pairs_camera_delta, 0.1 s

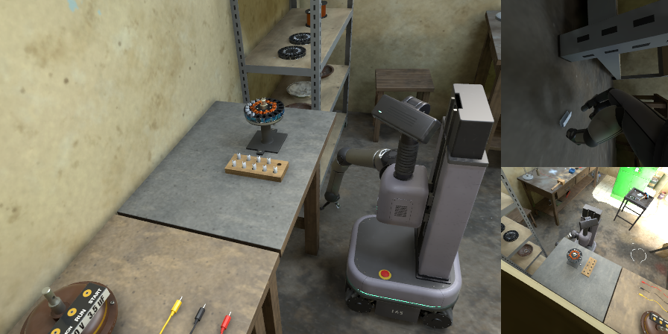R 500 204 2196, 55 60 58, -12 -63 77, 24, tips 12 14 104, 12 65 105, 5 37 62, -8 34 55. Base. Camera 1586, -11 -79 -61

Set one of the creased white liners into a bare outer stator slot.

position x=+0 y=+12 z=+9 rotation rx=+0.1 ry=-0.2 rz=+0.0 grip=+1 thumb thumb_x=+0 thumb_y=-1 thumb_z=+0 index index_x=+0 index_y=+0 index_z=+0 middle middle_x=+0 middle_y=+0 middle_z=+0 ring ring_x=+0 ring_y=+0 ring_z=+0 | base forward=+0 left=+0 turn_left=+0.0
